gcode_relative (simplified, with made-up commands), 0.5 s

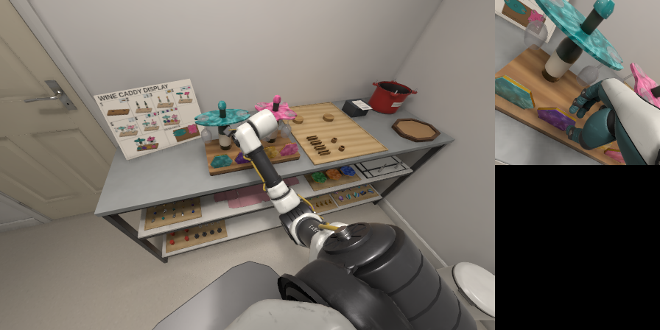R 521 -368 142, 5 -3 -100, 94 -35 6, 19, tips 15 30 124, 24 63 126, 6 64 126, -10 40 66, -22 39 59. Base. Head -35 45. Camera 84 -51 622, 54 -40 -74, -57 -82 3

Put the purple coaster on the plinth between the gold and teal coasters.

G91 G1 X-55.7 Y19.7 Z50.5 A-0.1 B-0.4 C0.0 S18.9
